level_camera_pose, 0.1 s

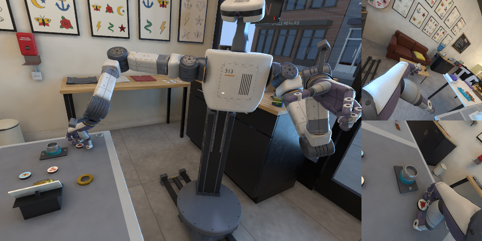R -397 453 664, 0 100 -1, -95 0 32, 25, tips 16 19 106, 17 74 107, 6 43 74, -10 40 66, -21 39 60. L 319 121 397, -83 28 -49, -50 4 87, 96, tips 15 12 123, 21 -106 124, 4 -106 125, -13 -107 122, -28 -104 102. Base. Camera 449, 3 41 91, 100 -7 0
R401613416500600499405500532025t500500500i500500500m500500500r500500500l500500500 L580530349417528451450504587096t500500500i500500500m500500500r500500500l500500500 B500500500

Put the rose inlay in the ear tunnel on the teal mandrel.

R401614416500600500405500532019t500504500i500496501r500500501
